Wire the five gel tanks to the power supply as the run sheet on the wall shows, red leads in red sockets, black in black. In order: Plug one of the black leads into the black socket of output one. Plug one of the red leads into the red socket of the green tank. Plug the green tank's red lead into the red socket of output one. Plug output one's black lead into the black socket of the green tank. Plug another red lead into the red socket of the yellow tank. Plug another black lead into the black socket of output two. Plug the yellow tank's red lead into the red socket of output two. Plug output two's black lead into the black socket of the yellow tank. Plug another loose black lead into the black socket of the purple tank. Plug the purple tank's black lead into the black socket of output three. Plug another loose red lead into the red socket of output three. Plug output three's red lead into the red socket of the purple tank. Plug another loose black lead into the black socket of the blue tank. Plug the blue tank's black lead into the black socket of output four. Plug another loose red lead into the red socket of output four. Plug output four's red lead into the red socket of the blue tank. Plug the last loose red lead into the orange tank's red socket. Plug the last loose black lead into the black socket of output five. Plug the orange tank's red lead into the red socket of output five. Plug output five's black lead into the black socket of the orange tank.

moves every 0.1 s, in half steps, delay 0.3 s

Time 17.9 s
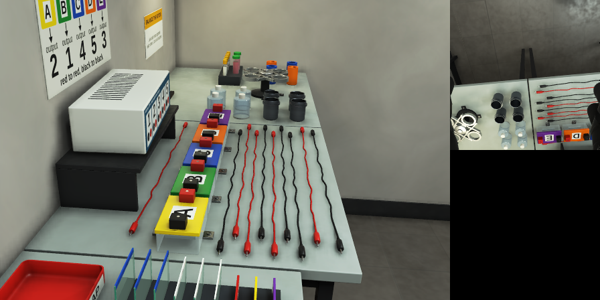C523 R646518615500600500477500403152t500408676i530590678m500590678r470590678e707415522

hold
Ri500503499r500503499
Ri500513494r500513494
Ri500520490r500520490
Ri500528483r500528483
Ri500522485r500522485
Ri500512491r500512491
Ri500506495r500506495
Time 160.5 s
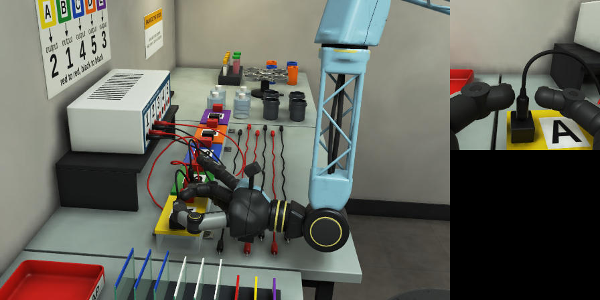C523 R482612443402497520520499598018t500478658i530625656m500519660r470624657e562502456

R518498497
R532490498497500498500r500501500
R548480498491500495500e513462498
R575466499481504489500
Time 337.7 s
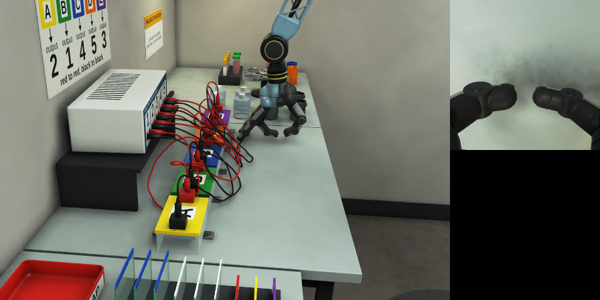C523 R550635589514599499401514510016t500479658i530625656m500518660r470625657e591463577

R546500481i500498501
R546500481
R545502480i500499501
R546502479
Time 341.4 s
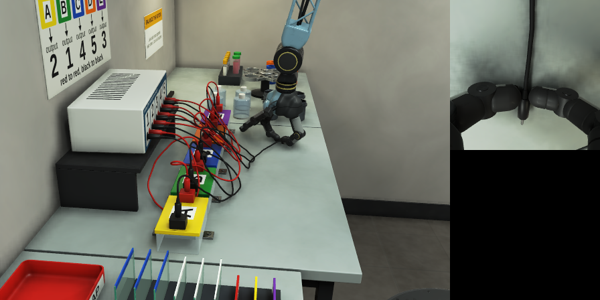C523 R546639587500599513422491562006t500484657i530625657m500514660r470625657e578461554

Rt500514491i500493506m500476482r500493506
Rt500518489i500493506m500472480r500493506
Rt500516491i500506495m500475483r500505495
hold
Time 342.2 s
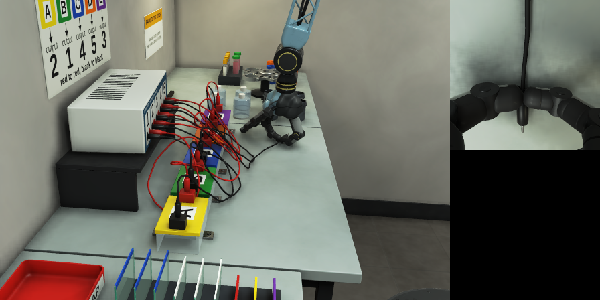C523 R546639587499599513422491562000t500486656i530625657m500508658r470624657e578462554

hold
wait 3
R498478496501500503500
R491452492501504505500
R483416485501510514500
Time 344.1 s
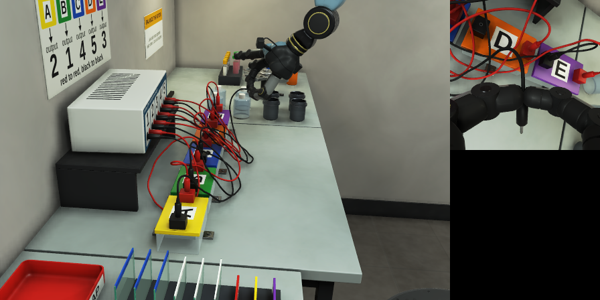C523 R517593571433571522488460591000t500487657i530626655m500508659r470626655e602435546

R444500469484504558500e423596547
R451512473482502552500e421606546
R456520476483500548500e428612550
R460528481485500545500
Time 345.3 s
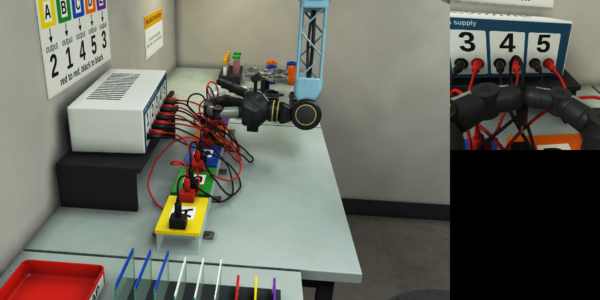C523 R489603557402497519519500598000t500487657i530626655m500508659r470626655e568493572

hold
R501502503
R501502505
R502502508
R503504511
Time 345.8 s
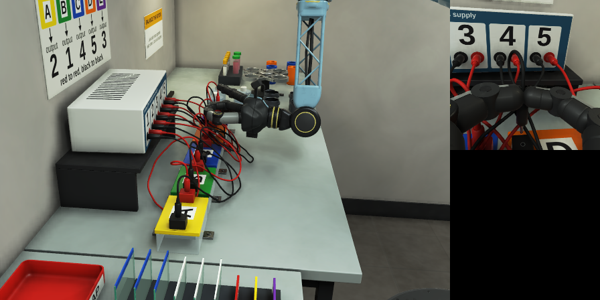C523 R489604557402497519519500598000t500487657i530626655m500508659r470626655e568494572

R504506509
R504508505
R503508502
R504510500
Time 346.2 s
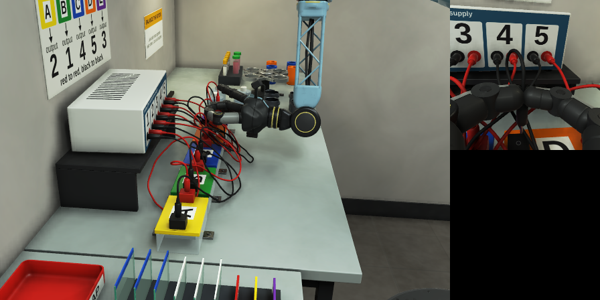C523 R489605559402497520520500598000t500487657i530626655m500508659r470626655e568495573

R503510499
R500506496
R498504492
R497502489
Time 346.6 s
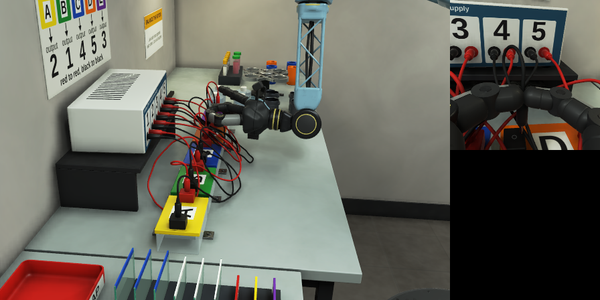C523 R490607560402497519519500598000t500487657i530626655m500508659r470626655e568496573

R497502489
R499502495
R497504501
R496504502
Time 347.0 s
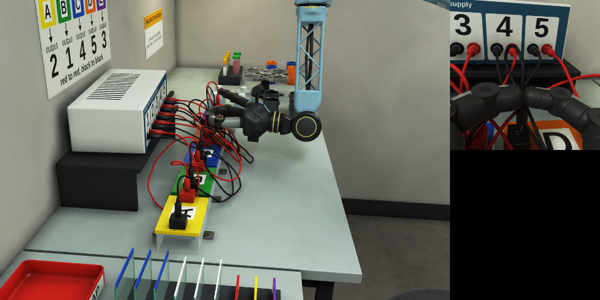C523 R490608558402497519519500598000t500487657i530626655m500508659r470626655e567498573

R496506502
R496508502
R499508502
R503508499
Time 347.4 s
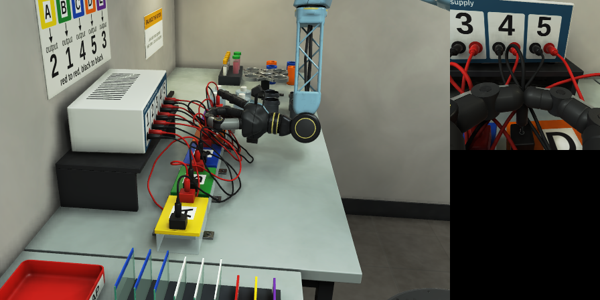C523 R489608558402497519519500598000t500487657i530626655m500508659r470626655e567499573

R507506500
R510506499e496504495
R512506500
R510506499
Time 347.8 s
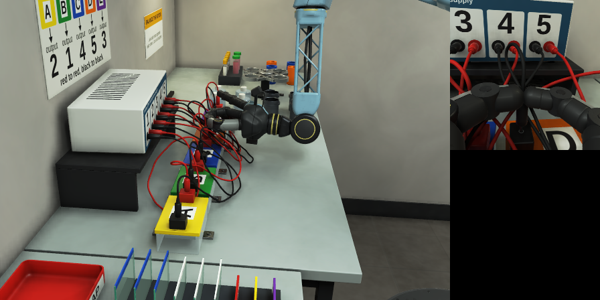C523 R489609558402497519519500598000t500487657i530626655m500508659r470626655e567500573

R510508499
R505512499
R503514499
R503516499
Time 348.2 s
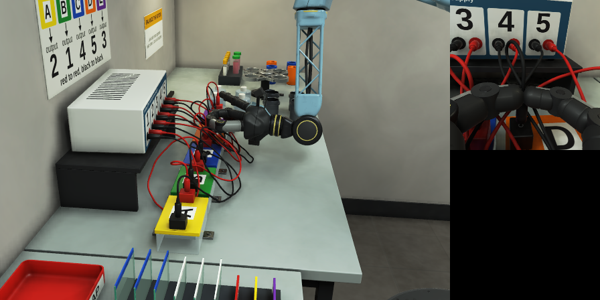C523 R491610558402496519519500598000t500487657i530626655m500508660r470626655e566500572

R503518499
R502518501
hold
hold
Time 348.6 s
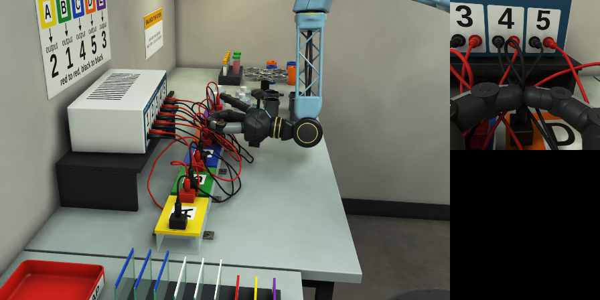C523 R491612558402496519520500598000t500486657i530626655m500508660r470626655e566502573

R503514499t500499501i500498501m500506501r500499502
R503510499t500495501m500510500
R501506498t500490501m500516500
R500504500t500485501m500515500
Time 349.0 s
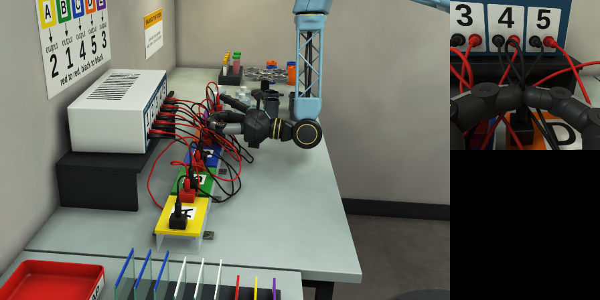C523 R491612558402495519519500598000t500486657i530626655m500508660r470626655e566503573

R499502497t500481500m500511500
R499500495t500477502m500509501
R500500493t500474501m500510500
R500502493t500472504m500511504
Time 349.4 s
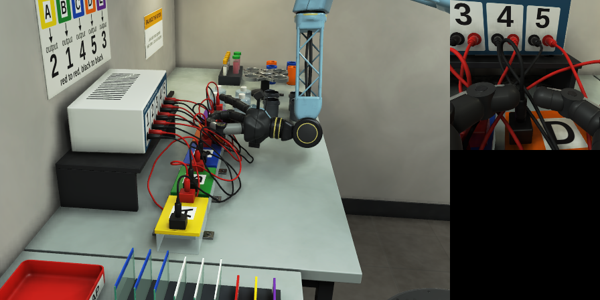C523 R491612558402497520520500598017t500481657i530624657m500521660r470625657e566502573

R505502496t500474509m500511509
R512500496t500478511
R526492492t500484509m500504505
R541480490501502498500t500488506
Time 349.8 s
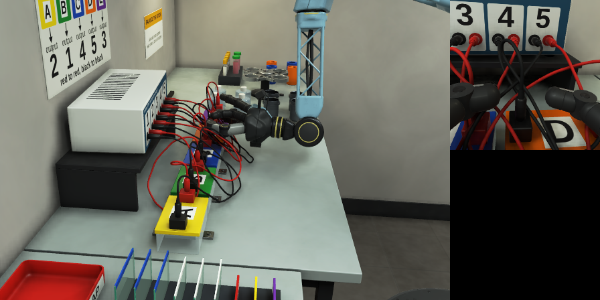C523 R492612558402497519519501598049t500460657i530624657m500533661r470625657e566501573

R570458489500500493500t500492503
R591440492498500487500t500509500
R585432495497498482500t500516498e566398526
R568430496497496477500t500516498e595390548
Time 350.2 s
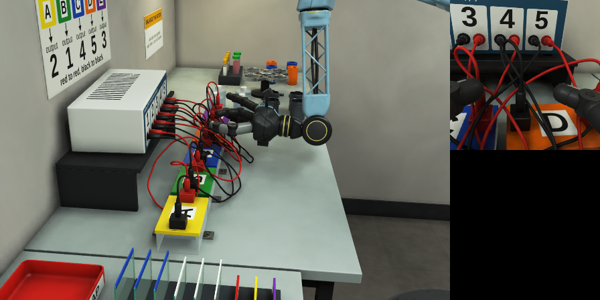C523 R498610557402498519519500598076t500442668i530624657m500541669r470625657e568499574

R555430498498496476500t500511498e613388549
R535434496497496475500e610386527
R515442495497494475500e602388501
R507446497497494475500e600390486
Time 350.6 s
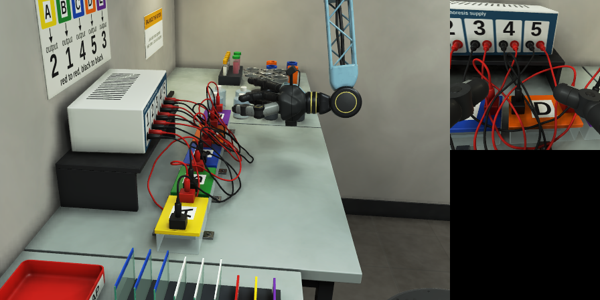C523 R515596555402511518518499598066t500451668i530624657m500541669r470625657e581479579

R507446500497494475500e601394472
R505444499497494475500e604396463
R504446498496492472500e606404456
R501446498496492472500e602414452
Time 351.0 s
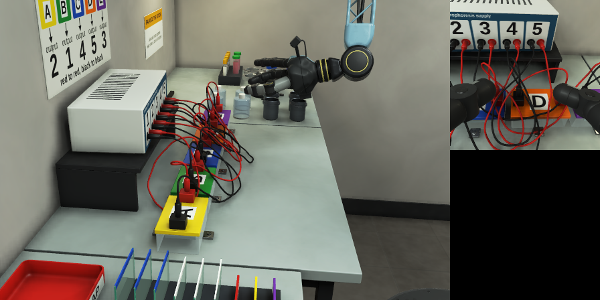C523 R520584554405529514515499599061t500457667i530624657m500541669r470625657e603455581

R501454498497494475500e581430446
R501466498496494479500e557448448
R500482500498496487500e531470468
hold
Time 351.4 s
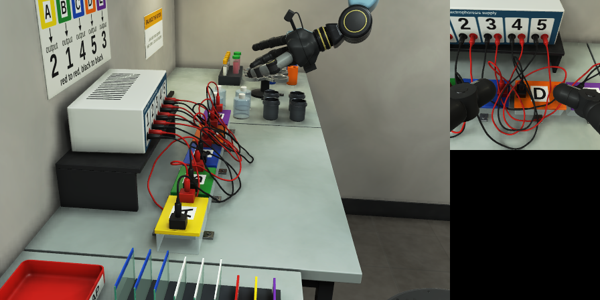C523 R521571554413549509509499600061t500457667i530624657m500541669r470625657e629432569

hold
hold
hold
hold
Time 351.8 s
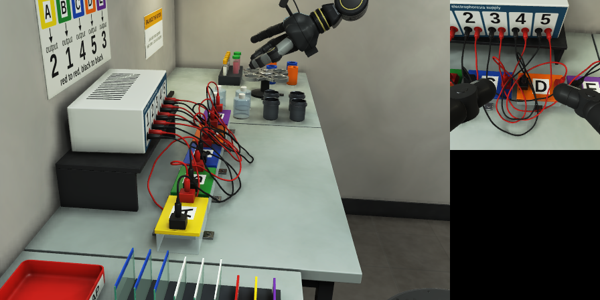C523 R522568554417556506507499600061t500457667i530624657m500541669r470625657e633428565

hold
hold
hold
hold
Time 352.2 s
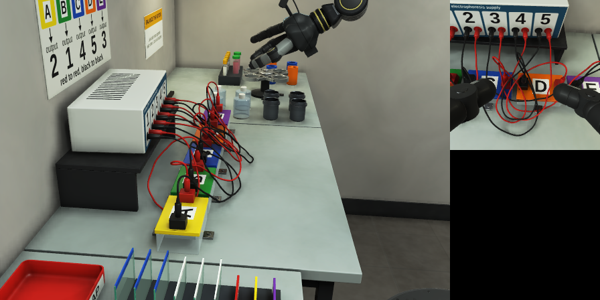C523 R521568554417556506507499600061t500457667i530624657m500541669r470625657e632428565

hold
hold
hold
hold
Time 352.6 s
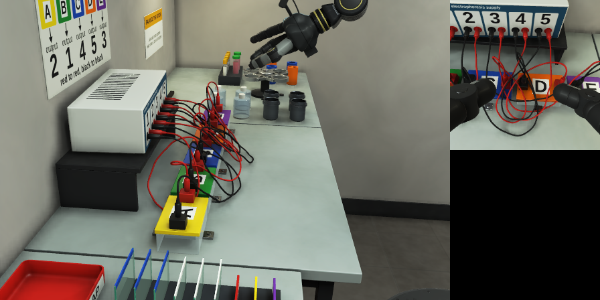C523 R521568554417556506507499600061t500457667i530624657m500541669r470625657e632428565

done
